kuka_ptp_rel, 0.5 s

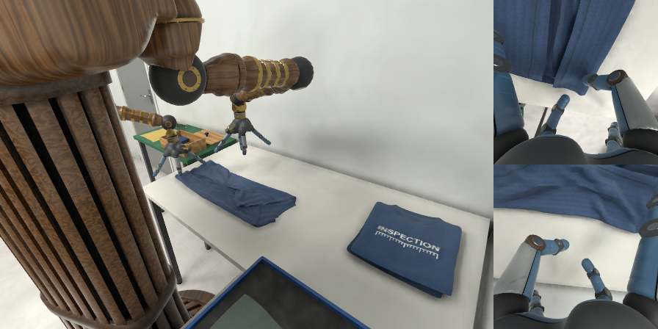R joints 34 84 -108 92 83 -72 31, 709 -142 149, 0 0 -100, 88 48 0, 43, tips 0 -31 179, 146 0 158, 0 31 179, -145 0 159. L joints 49 75 -116 101 73 -68 93, 603 216 40, -7 -5 -100, -81 -58 8, 44, tips 0 32 179, 146 0 157, 0 -32 179, -138 0 165. Torso joints 445. Base. Camera -422 -579 694, 83 31 -47, 31 -95 -8

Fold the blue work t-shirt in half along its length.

R: PTP_REL {A1 -0.02, A2 -0.01, A3 0.00, A4 -0.05, A5 0.01, A6 0.00, A7 -0.03}
L: PTP_REL {A1 -0.39, A2 -1.71, A3 -0.79, A4 -1.95, A5 -1.24, A6 0.88, A7 -0.68}
L: GRIP(45.0)
L: SET_ring({ring_x -1.4, ring_y 0.0, ring_z -0.8})
